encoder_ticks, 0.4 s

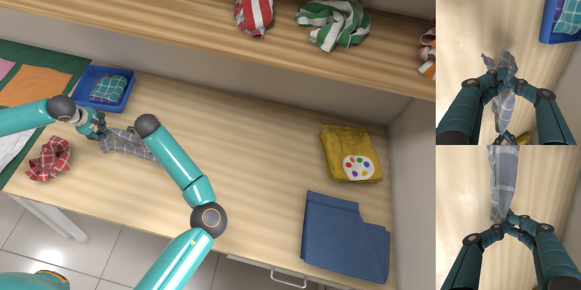R joints 109 52 -61 84 77 -85 51, 656 -111 942, 36 10 -93, 93 5 36, 0, tips 0 -4 142, 12 6 144, -12 4 144. L joints 115 52 -69 85 79 -82 -120, 652 93 943, 37 -8 -93, 93 3 37, 0, tips 0 6 142, 12 -6 144, -12 -5 144. Torso joints 381. Base. Camera 143 -402 1842, 53 8 -84, 25 -97 6
3292,2644,1350,3002,2926,1085,2632,0,0,-4,142,12,6,144,-12,4,144,3352,2635,1261,3009,2950,1119,684,0,0,6,142,12,-6,144,-12,-5,144,381,0,0,2048

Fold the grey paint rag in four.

3277,2648,1350,3018,2916,1100,2642,0,0,18,128,12,-11,135,-12,-11,135,3344,2637,1256,3026,2931,1127,701,0,0,-16,129,12,11,135,-12,11,135,381,0,0,2048
